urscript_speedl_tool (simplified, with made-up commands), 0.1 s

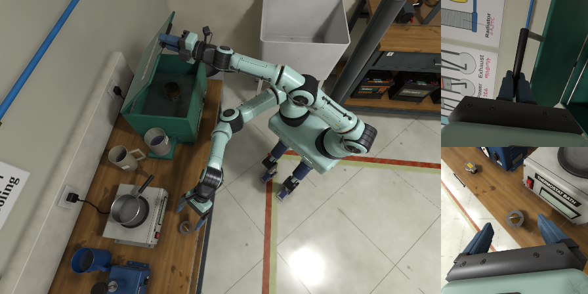R -179 898 127, -45 74 -50, -73 0 68, 94. L -234 521 677, -94 -13 31, -13 99 2, 13. Camera 993, -5 90 44, 100 6 0

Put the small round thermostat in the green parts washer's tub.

right: speedl(in_tool([0.002, 0.001, 0.007, 0.00, 0.00, 0.00]), a=5)
right: rq_move(1)
left: speedl(in_tool([-0.001, 0.000, 0.000, 0.00, 0.00, 0.00]), a=5)
left: rq_move(254)
